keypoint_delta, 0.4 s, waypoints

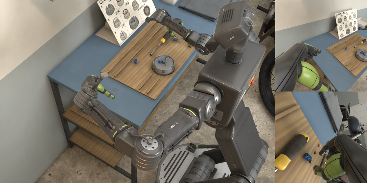R 247 1368 1547, 39 90 -21, 46 0 89, 17, tips 15 24 124, 15 70 125, 6 44 74, -10 40 66, -21 39 59. L -125 1076 888, 51 77 39, 61 1 -80, 96, tips 15 12 123, 21 -106 124, 4 -106 125, -13 -107 122, -28 -104 102. Base. Camera 1434, 1 78 63, 100 -1 0

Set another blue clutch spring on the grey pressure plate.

R488517512520487484525486492t500500500i500499500m500500500r500500500l500500500 L501500499499500501499500501 B500500500
